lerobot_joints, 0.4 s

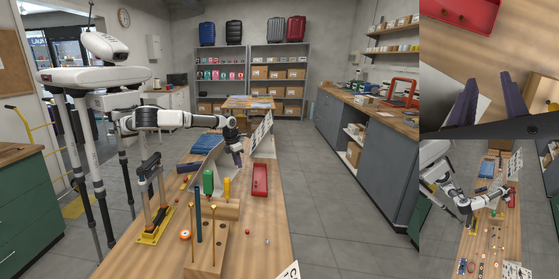R joints 23 110 -101 99 -80 66 17, 754 252 190, 19 14 -97, 83 -56 8, 30. Torso joints 682. Base. Camera 1246 -590 685, -58 73 -35, 79 61 -3
{"j1.pos": 23.4, "j2.pos": 109.5, "j3.pos": -100.7, "j4.pos": 98.5, "j5.pos": -79.9, "j6.pos": 66.0, "j7.pos": 17.3, "grip.pos": 27, "t1.pos": 682.1, "forward.pos": 0.0, "left.pos": 0.0, "turn_left.pos": 0.0}

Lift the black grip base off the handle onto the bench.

{"j1.pos": 37.0, "j2.pos": 108.4, "j3.pos": -89.1, "j4.pos": 106.3, "j5.pos": -76.0, "j6.pos": 77.0, "j7.pos": -3.1, "grip.pos": 27, "t1.pos": 682.3, "forward.pos": -0.1, "left.pos": -0.1, "turn_left.pos": 0.0}
